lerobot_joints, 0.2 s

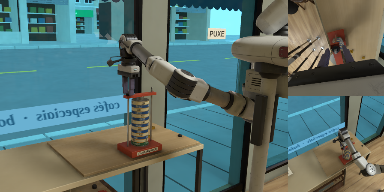R joints -78 109 72 76 75 111 86, 680 332 309, 0 0 -100, 100 -1 0, 40. Torso joints 689. Base. Camera -449 1069 583, 79 -58 -21, -59 -81 1
{"j1.pos": -77.6, "j2.pos": 108.7, "j3.pos": 72.2, "j4.pos": 76.2, "j5.pos": 75.1, "j6.pos": 110.9, "j7.pos": 86.1, "grip.pos": 36, "t1.pos": 689.2, "forward.pos": 0.0, "left.pos": 0.0, "turn_left.pos": 0.0}

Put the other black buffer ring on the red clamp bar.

{"j1.pos": -77.5, "j2.pos": 109.0, "j3.pos": 72.1, "j4.pos": 75.9, "j5.pos": 74.9, "j6.pos": 111.1, "j7.pos": 86.3, "grip.pos": 36, "t1.pos": 689.2, "forward.pos": 0.0, "left.pos": 0.2, "turn_left.pos": 0.0}
